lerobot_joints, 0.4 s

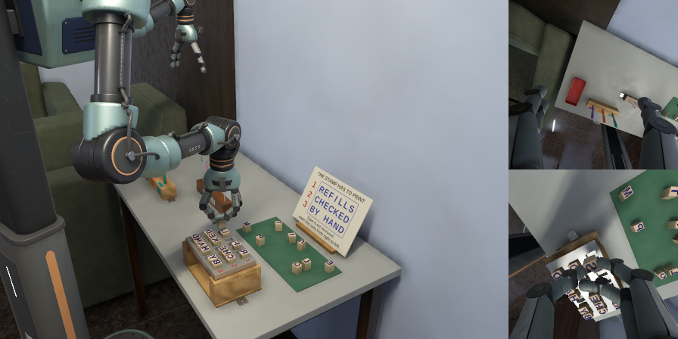R joints -30 14 115 13 -85 51, 249 -285 131, -2 2 -100, 70 -71 -3, 2, tips 0 -19 145, 12 13 146, -12 -12 128. L joints 53 0 55 0 -108 90, 657 237 375, 0 0 -100, 0 -100 0, 126, tips 0 75 145, 12 -74 147, -12 -74 147. Torso joints 922. Base. Camera -433 -934 733, 70 56 -44, 62 -78 -1
{"right_j1.pos": -29.7, "right_j2.pos": 13.8, "right_j3.pos": 114.7, "right_j4.pos": 13.4, "right_j5.pos": -85.4, "right_j6.pos": 51.1, "right_grip.pos": 2, "right_thumb_x.pos": 0.0, "right_thumb_y.pos": -18.6, "right_thumb_z.pos": 145.0, "right_index_x.pos": 11.5, "right_index_y.pos": 12.9, "right_index_z.pos": 145.6, "right_middle_x.pos": -11.5, "right_middle_y.pos": -11.8, "right_middle_z.pos": 128.1, "left_j1.pos": 53.2, "left_j2.pos": 0.0, "left_j3.pos": 54.6, "left_j4.pos": -0.1, "left_j5.pos": -107.8, "left_j6.pos": 90.0, "left_grip.pos": 100, "left_thumb_x.pos": 0.0, "left_thumb_y.pos": 75.1, "left_thumb_z.pos": 145.4, "left_index_x.pos": 11.5, "left_index_y.pos": -74.1, "left_index_z.pos": 146.5, "left_middle_x.pos": -11.5, "left_middle_y.pos": -74.1, "left_middle_z.pos": 146.5, "t1.pos": 921.6, "forward.pos": 0.0, "left.pos": 0.0, "turn_left.pos": 0.0}

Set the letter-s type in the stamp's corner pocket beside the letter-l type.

{"right_j1.pos": -30.7, "right_j2.pos": 13.1, "right_j3.pos": 113.6, "right_j4.pos": 12.2, "right_j5.pos": -81.6, "right_j6.pos": 50.1, "right_grip.pos": 0, "right_thumb_x.pos": 0.0, "right_thumb_y.pos": -14.8, "right_thumb_z.pos": 143.6, "right_index_x.pos": 11.5, "right_index_y.pos": 8.6, "right_index_z.pos": 144.2, "right_middle_x.pos": -11.5, "right_middle_y.pos": -12.1, "right_middle_z.pos": 127.9, "left_j1.pos": 53.2, "left_j2.pos": 0.0, "left_j3.pos": 54.6, "left_j4.pos": -0.1, "left_j5.pos": -107.8, "left_j6.pos": 90.0, "left_grip.pos": 100, "left_thumb_x.pos": 0.0, "left_thumb_y.pos": 75.2, "left_thumb_z.pos": 145.4, "left_index_x.pos": 11.5, "left_index_y.pos": -74.1, "left_index_z.pos": 146.5, "left_middle_x.pos": -11.5, "left_middle_y.pos": -74.1, "left_middle_z.pos": 146.5, "t1.pos": 921.6, "forward.pos": -0.1, "left.pos": 0.2, "turn_left.pos": 0.0}
